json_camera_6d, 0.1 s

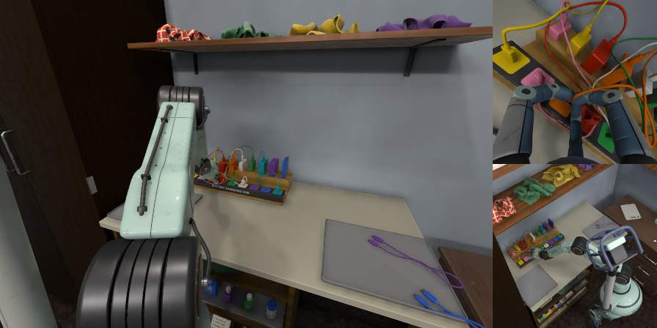R -162 47 1091, 10 21 97, 99 3 -11, 2, tips 0 -13 131, -1 2 131, -10 8 131. Base. Camera 551, 0 -92 -40
{"arm": {"position": [-0.162, 0.047, 1.091], "rotation": [0.056, -0.977, 0.205, 0.993, 0.033, -0.110], "gripper": 0.002, "thumb": [0.000, -0.013, 0.131], "index": [-0.001, 0.002, 0.131], "middle": [-0.010, 0.008, 0.131]}, "base": [0.000, 0.000, 0.000]}

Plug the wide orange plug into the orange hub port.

{"arm": {"position": [-0.162, 0.059, 1.093], "rotation": [0.051, -0.976, 0.214, 0.994, 0.028, -0.107], "gripper": 0.001, "thumb": [0.000, 0.002, 0.122], "index": [-0.018, -0.010, 0.113], "middle": [0.006, -0.004, 0.116]}, "base": [0.000, 0.000, 0.000]}
